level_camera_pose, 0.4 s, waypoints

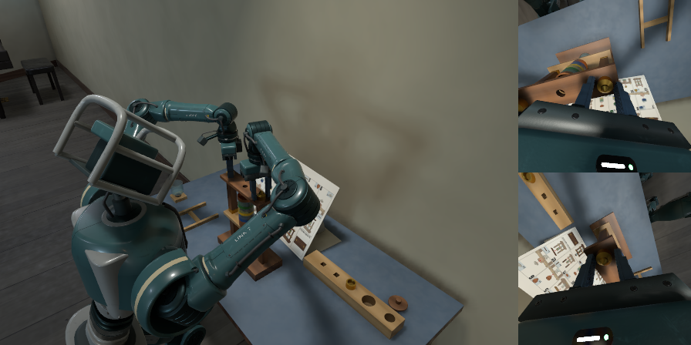R -11 604 877, 0 100 0, -93 0 -37, 35. L -116 605 1022, 0 100 0, -14 0 99, 35. Base. Camera 924, -1 51 86, 100 3 0
R497651469500600500407500463035 L471651506500600500486500599035 B500500500

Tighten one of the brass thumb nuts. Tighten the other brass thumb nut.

R498651469500600500474500403035 L471651506500600500413500549035
